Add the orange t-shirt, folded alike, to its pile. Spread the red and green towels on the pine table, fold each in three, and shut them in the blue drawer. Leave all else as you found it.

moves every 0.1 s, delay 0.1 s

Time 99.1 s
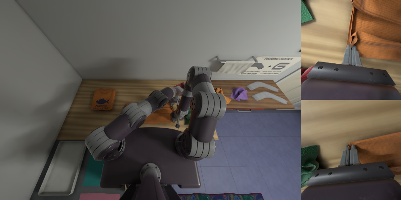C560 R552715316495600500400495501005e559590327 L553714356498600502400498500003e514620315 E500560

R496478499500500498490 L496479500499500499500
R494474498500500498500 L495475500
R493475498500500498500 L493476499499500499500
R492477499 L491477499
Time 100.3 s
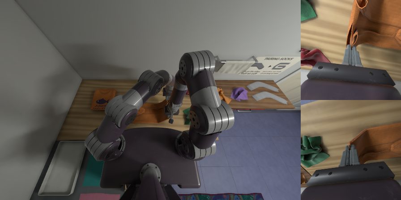C560 R537685316502600500400502501005e541560311 L537686355501600500400501500003e505586315 E500560

R476487498 L476486500
R475490498 L476487500
R475492498 L475489499500500499500
R475493498500499499500 L475491499500500498500
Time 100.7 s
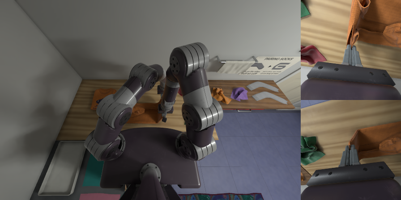C560 R525679316501600500400501501005e532553308 L526679355502600500400502500003e498576314 E500560

R474493498e483499472 L473491499500500498500e476482500
R472494499500500498500 L472492499500500498500
R473496497500501495500 L471493498
R470493500 L470492500500500498500
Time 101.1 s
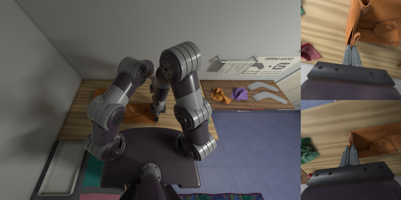C560 R513675315503600500400503500005e524550303 L513675355506600501400506500003e489569313 E500560

R470496500500500499500 L470496499499500498500
R470498500500500499500 L471498499500500498500
R471500499500500499500 L471500500500500498500
R470502499500500499500 L470501499500500498500
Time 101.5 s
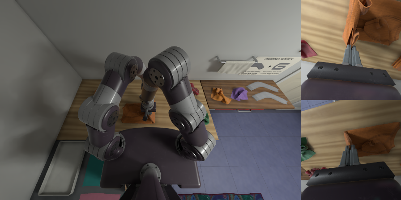C560 R499673316507600500400507501005e516550298 L500673355510600500400510500003e481564313 E500560

R470503499e479513494 L470503499500500498500
R470505499500500499500 L471504500500500498500
R470506499 L471506499500500498500
R471507499500500499500e477517498 L471506499500500498500
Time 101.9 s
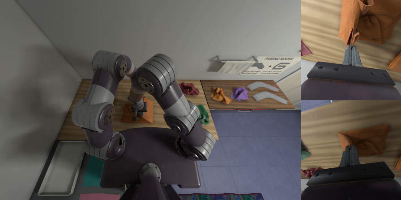C560 R485674316510600500400510501005e509554296 L486673356513599500401513501003e472562314 E500560

R473507499 L472507499500500498500
R474508499500500499500e479519498 L474508499500500498500
R475509499e478522499 L475509499500500498500
R475511499500500499500e478523499 L475511499500499498500
